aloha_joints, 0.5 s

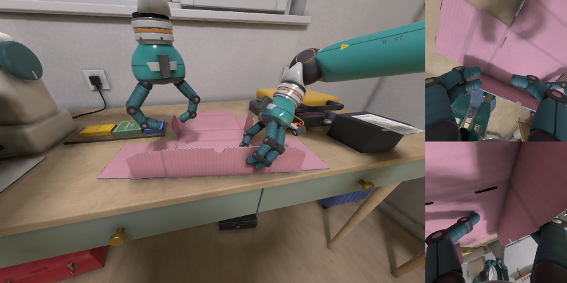R joints 79 52 -69 83 -62 71 33, 454 -80 788, -37 54 -76, -93 -16 34, 57, tips 0 -37 141, 12 36 142, -12 38 142. L joints 128 47 -117 102 -72 54 9, 478 95 858, 1 0 -100, 49 -87 0, 46, tips 0 32 130, 12 -31 131, -12 -31 131. Torso joints 431. Base. Head 0 31. Camera 192 1 989, 85 0 -52, 0 -100 0
[2.234, 0.824, -2.049, 1.788, -1.252, 0.950, 0.160, 0.37, 0.000, 0.032, 0.130, 0.012, -0.031, 0.131, -0.012, -0.031, 0.131, 1.375, 0.899, -1.212, 1.445, -1.079, 1.238, 0.575, 0.45, 0.000, -0.037, 0.141, 0.012, 0.036, 0.142, -0.012, 0.038, 0.142, 0.431, 0.000, 0.000, 0.000, 0.002, 0.548]

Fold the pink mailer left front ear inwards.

[2.299, 0.883, -2.156, 1.919, -1.280, 0.859, 0.580, 0.37, 0.000, 0.032, 0.129, 0.012, -0.031, 0.131, -0.012, -0.031, 0.131, 1.369, 0.882, -1.230, 1.420, -1.077, 1.263, 0.582, 0.49, 0.000, -0.041, 0.142, 0.012, 0.038, 0.141, -0.012, 0.038, 0.141, 0.430, 0.000, 0.000, 0.000, 0.002, 0.548]
